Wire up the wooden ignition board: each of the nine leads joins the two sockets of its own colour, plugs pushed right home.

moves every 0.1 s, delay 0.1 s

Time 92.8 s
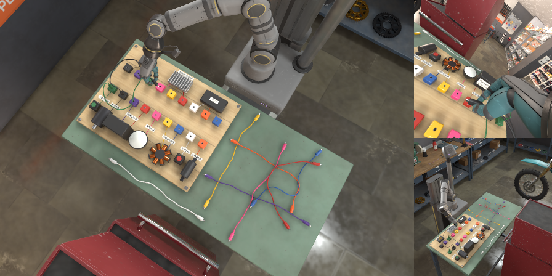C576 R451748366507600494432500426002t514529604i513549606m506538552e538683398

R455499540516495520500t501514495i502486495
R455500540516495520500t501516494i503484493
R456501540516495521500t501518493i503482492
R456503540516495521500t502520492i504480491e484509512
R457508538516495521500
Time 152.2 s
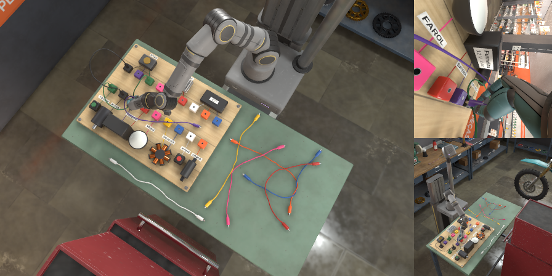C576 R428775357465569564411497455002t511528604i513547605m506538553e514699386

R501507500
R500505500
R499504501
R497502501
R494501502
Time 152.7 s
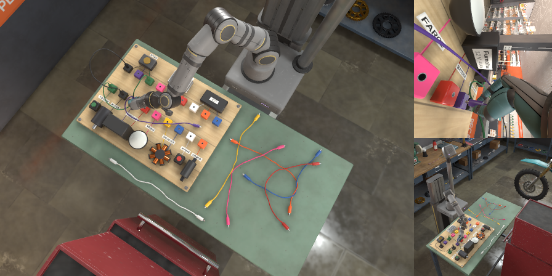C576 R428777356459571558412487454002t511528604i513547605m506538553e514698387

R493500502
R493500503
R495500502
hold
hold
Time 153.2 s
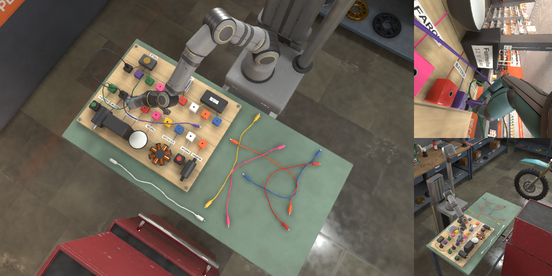C576 R426777358459571558412487454002t511528604i513547605m506538553e513699387

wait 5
R500500499500501499500
R500501499
R500502499e497503503
R500503500
R500504501500498500500
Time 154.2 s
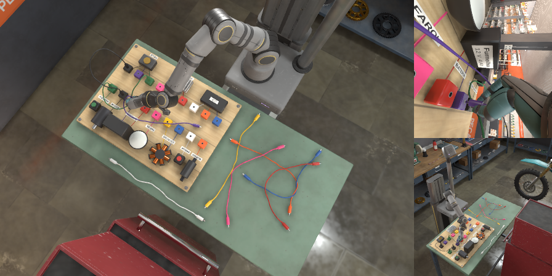C576 R426778357460571558412488455002t511528604i513547605m506538553e513699387

R501504501500492500500
R502505502500484500500
R502504503499479500500
R503504503500476500500
R503504503500475500500
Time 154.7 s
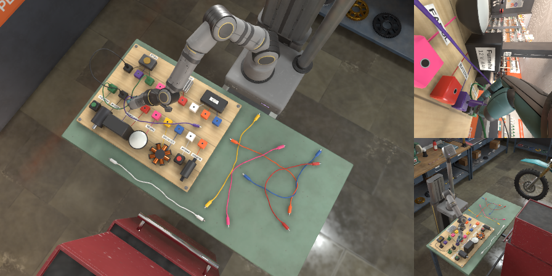C576 R426779358453571553418487444002t511529604i513547605m506538553e514698390

R503505503500474499500
R502505503500475499500
R502505503500478499500
R501504502500491499500
R500504501500506499500t506519493i504480491
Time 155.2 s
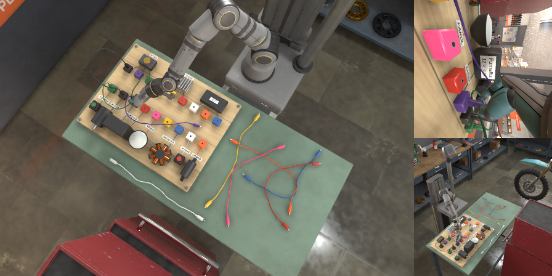C576 R426779358438570535441487420001t510529604i513548605m506538553e516696398

R499504499500518499500e498501478
R498504498500524499500
R498505498500525499500
R498505498500526499500
R499505498500526499500
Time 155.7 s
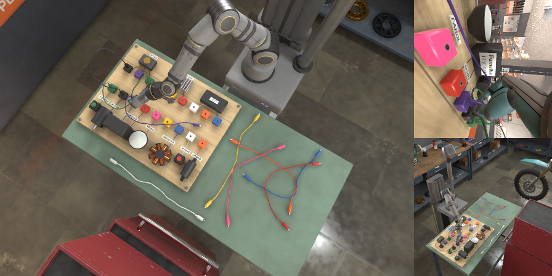C576 R426780358445571544428487432001t511529604i513548605m506538553e515696393

R499505498501524499500
R500505499501511499500
R501505500501497499500
R502504502500491499500
hold
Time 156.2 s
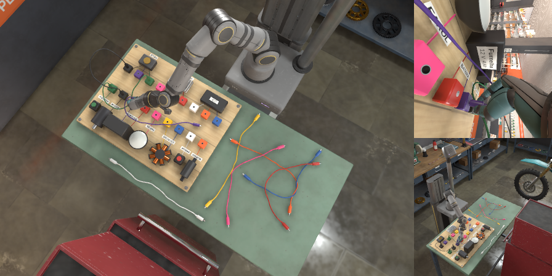C576 R426780357457571556414487450001t511529604i513548605m506538553e513699387

hold
hold
hold
R500504501500492500500t506522491i505476488
R501505502500484500500t506528486i506471483
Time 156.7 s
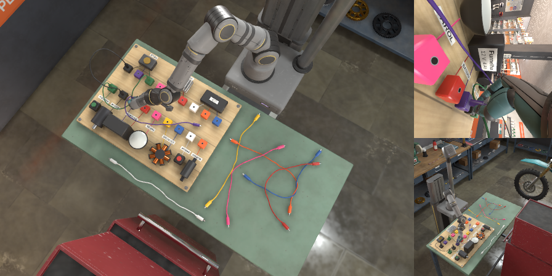C576 R426780358453571553418487445001t511529604i513548605m506538553e514698388

R501505503500478500500t507529486i507470483e503496521
R502506504500475499500e501497526
R502506504500475499500e499500531
R502506504500477499500i507470482
R501506502500490499500
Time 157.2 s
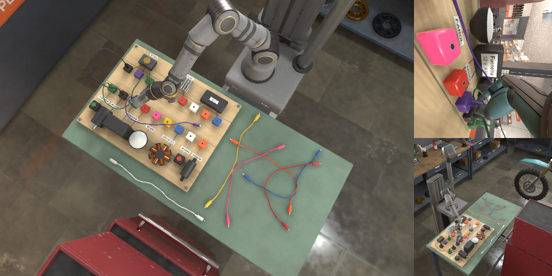C576 R426781358441571539435487425001t511529604i513548605m506538553e516696395

R500505500500504499500
R499505499500517499500
R499505498500523499500
R498506498500525499500
R499506498501523499500
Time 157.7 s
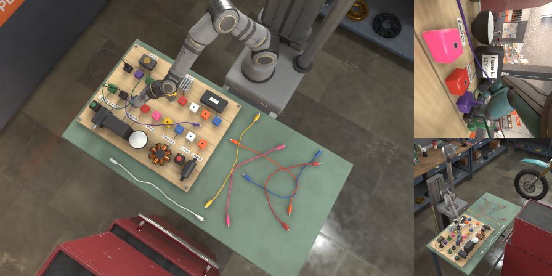C576 R426781358442571540433486427000t510530604i513548605m506538553e516696393

R500506500501511499500
R501506502501496499500t510529485i507470483
R502506503500484499500
R502506504500479499500
R502505503500483499500
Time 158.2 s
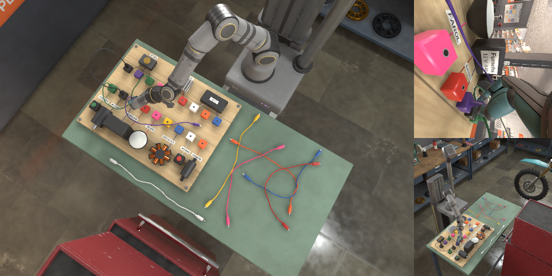C576 R426781358446570546426486434000t509530604i513547605m506538553e515697389

R501503502t508522490i505476488
R500502501t502507498i502491497
R499501500t499499500i500499500
R499500500t499498500i500500499
Rt500498500i500501499
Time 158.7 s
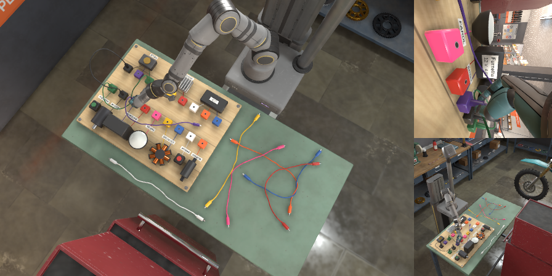C576 R426781358440571538436487424002t510529604i513550606m506538553e516695394

Rt500498500i500501499
R500499500t501495500i500505500m500500501
R500499500t502493501i500508500m500501503
Rt502495501m500499505
Rt502497501i499503500m500497505
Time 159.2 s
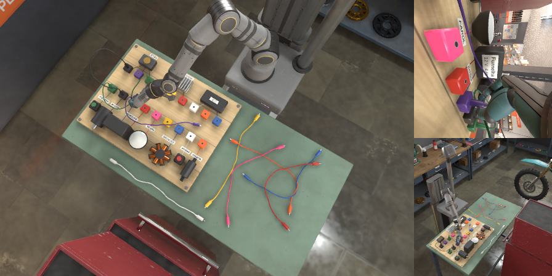C576 R426781358441571538436487424010t510524604i513555605m506538554e516695393

R500499500t502498500i500502500m500499506
R503496498t501498500i500501500
R506492496m500500502
R510487493m500500501
R513483492
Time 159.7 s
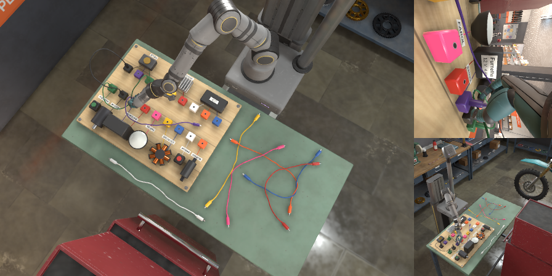C576 R427780358441571538436487424016t512520604i513559605m506536561e517695393

R516479490
R517479490
R514483491
R509489494m500500501
hold
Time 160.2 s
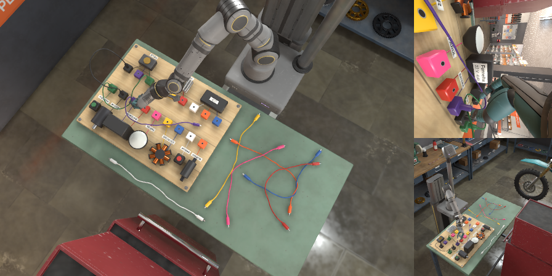C576 R432773354440571538436487424016t512519605i513559605m506536562e524689391

hold
hold
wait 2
R503483498
R507467495
R511452493
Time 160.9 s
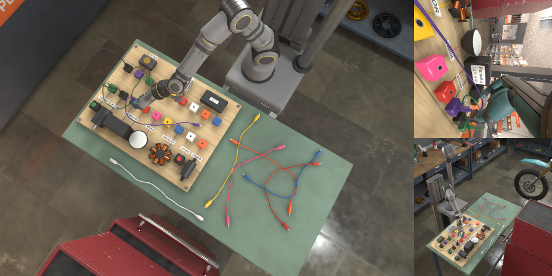C576 R433771353441571538436487424016t512519605i513559605m506536563e526688390

R513447492
R513446492
R512449492
R509463493
R505479496
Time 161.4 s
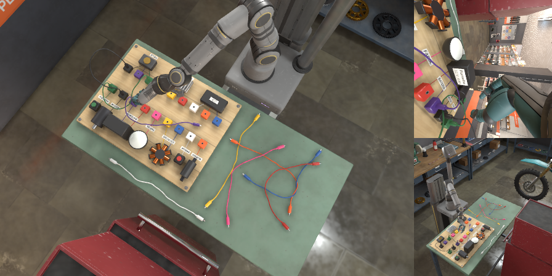C576 R438751350440571538436487424016t512519605i513559605m506536563e541682389

hold
hold
hold
hold
R500500499500499499500
R501504494501497499500
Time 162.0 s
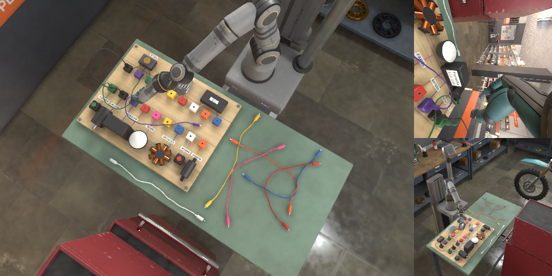C576 R439746349440571538436487424016t512519605i513559605m506536563e544681389

R503509484501494499500e492502501
R508517469502489498500e485504501
R514524455502484497500e479506500
R522529440501478497500e475509500
R531531428498472496500e470511501
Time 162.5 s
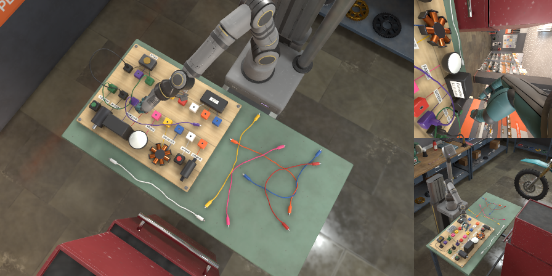C576 R442751339438572532446490416016t512519605i513559605m506536563e540682390

R542528418495468495500e466514504
R553520411489465492500e463517508
R561510416478465482500e461520516
R561501436471470466500
R557493465472475451500e467522533
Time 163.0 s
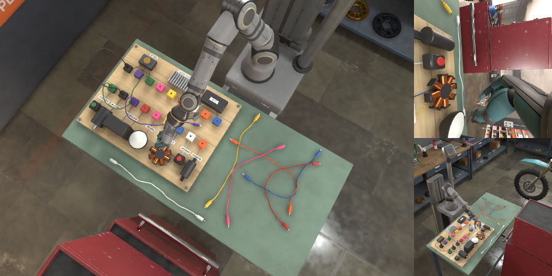C576 R460761305441580494484481403016t512519605i513559605m506536563e527688391

R551487493479480443500e471523538
R545482517488484441500e476523541
R538480536497487443500e481523542
R531480550505490448500e486522541
R523481559511492454500e490521539
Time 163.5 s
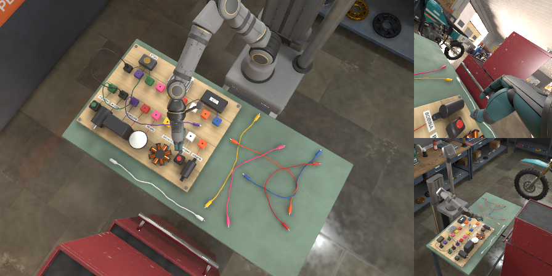C576 R481756304512593465487466407016t512519605i513559605m506536563e517696405

R517483562515495460500e494519536
R511486560517497467500e497517531
R507489554517499474500e499515526
R503492543514500481500e500512520
R501495530511500487500e500508513
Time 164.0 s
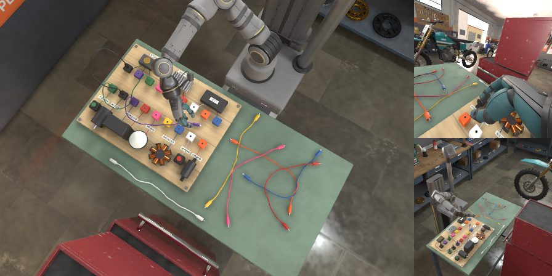C576 R489749327556580481481491402016t512519605i513559605m506536563e515703419

R500498517e500504507
R500499507e500502503
hold
hold
hold
R500513500
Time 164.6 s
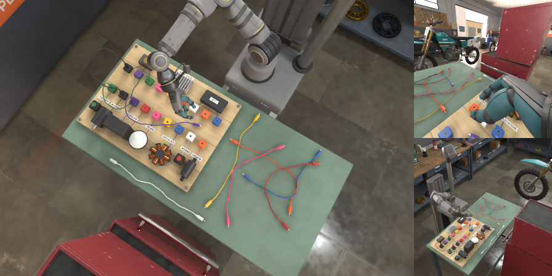C576 R490748333563576487480500402016t512519605i513559605m506536563e515705423

R500526500
R500535500
R500535499
R500528499
R500522499
